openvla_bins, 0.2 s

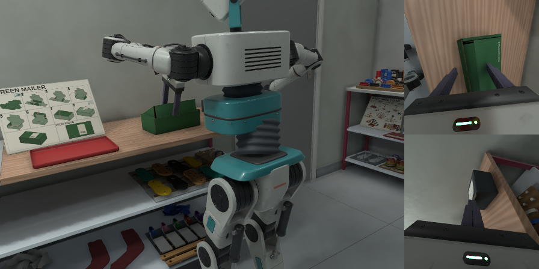R 139 -208 1838, -87 11 48, 22 96 18, 0. L -155 -129 1500, -16 82 56, -55 -54 63, 90. Base. Camera 1253, -6 -96 -28

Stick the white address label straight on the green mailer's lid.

128 128 128 128 128 128 0 132 133 124 106 133 114 179 128 128 128
